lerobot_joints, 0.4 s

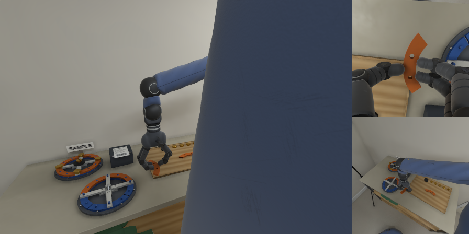R joints 94 24 -109 110 -73 -2 93, 663 -34 79, -1 -1 -100, 14 99 -1, 21, tips 0 -23 159, 15 21 161, -15 21 161. Torso joints 817. Base. Camera 64 229 491, 82 -51 -26, -53 -85 -1
{"j1.pos": 94.5, "j2.pos": 23.9, "j3.pos": -109.2, "j4.pos": 110.3, "j5.pos": -72.8, "j6.pos": -1.9, "j7.pos": 93.4, "grip.pos": 14, "thumb_x.pos": 0.0, "thumb_y.pos": -22.8, "thumb_z.pos": 158.5, "index_x.pos": 15.2, "index_y.pos": 20.9, "index_z.pos": 160.7, "middle_x.pos": -15.2, "middle_y.pos": 20.8, "middle_z.pos": 160.8, "t1.pos": 816.8, "forward.pos": 0.0, "left.pos": 0.0, "turn_left.pos": 0.0}

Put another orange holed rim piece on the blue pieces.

{"j1.pos": 95.6, "j2.pos": 12.4, "j3.pos": -110.8, "j4.pos": 107.5, "j5.pos": -69.7, "j6.pos": -0.8, "j7.pos": 134.6, "grip.pos": 4, "thumb_x.pos": 0.0, "thumb_y.pos": -16.0, "thumb_z.pos": 155.3, "index_x.pos": 15.2, "index_y.pos": 15.0, "index_z.pos": 158.3, "middle_x.pos": -15.2, "middle_y.pos": 15.0, "middle_z.pos": 158.4, "t1.pos": 818.6, "forward.pos": 0.0, "left.pos": 0.0, "turn_left.pos": 0.0}
